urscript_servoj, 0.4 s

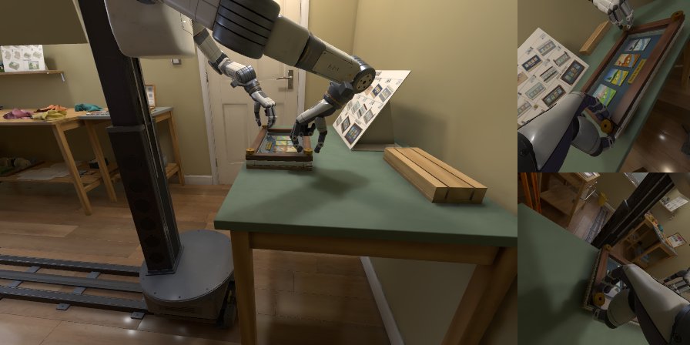R joints 57 37 -76 68 97 -97 -129, 480 -240 868, 0 1 -100, -92 39 0, 34, tips 15 22 124, 23 71 125, 7 72 126, -10 40 66, -22 39 59. L joints 29 55 -73 124 22 -50 38, 382 131 866, -1 0 -100, -78 63 1, 35, tips 15 -22 124, 23 -72 125, 7 -72 125, -10 -40 66, -22 -39 60. Torso joints 809. Base. Camera 303 -887 1078, 4 92 -40, 100 -6 -3
servoj([0.9893, 0.6389, -1.3273, 1.1876, 1.7006, -1.6858, -2.2458]) # right
rq_move(163) # right
set_thumb([0.015, 0.022, 0.124]) # right
set_index([0.023, 0.071, 0.125]) # right
set_middle([0.007, 0.072, 0.126]) # right
set_ring([-0.010, 0.040, 0.066]) # right
set_little([-0.022, 0.039, 0.059]) # right
servoj([0.5140, 0.9565, -1.2685, 2.1606, 0.3811, -0.8657, 0.6716]) # left
rq_move(163) # left
set_thumb([0.015, -0.022, 0.124]) # left
set_index([0.023, -0.072, 0.125]) # left
set_middle([0.007, -0.072, 0.125]) # left
set_ring([-0.010, -0.040, 0.066]) # left
set_little([-0.022, -0.039, 0.060]) # left
set_torso([0.809])
set_base([0.000, 0.000, 0.0000])

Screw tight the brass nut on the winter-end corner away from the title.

servoj([1.1279, 0.5300, -1.6079, 1.2525, 1.4817, -1.8189, -2.8146]) # right
set_middle([0.007, 0.071, 0.126]) # right
set_ring([-0.010, 0.040, 0.065]) # right
set_little([-0.021, 0.039, 0.059]) # right
servoj([0.2666, 0.6706, -1.0857, 2.1915, -0.0864, -1.5350, 1.3360]) # left
rq_move(162) # left
set_index([0.024, -0.071, 0.125]) # left
set_ring([-0.010, -0.040, 0.065]) # left
set_little([-0.021, -0.039, 0.059]) # left
set_base([0.000, 0.000, 0.0001])
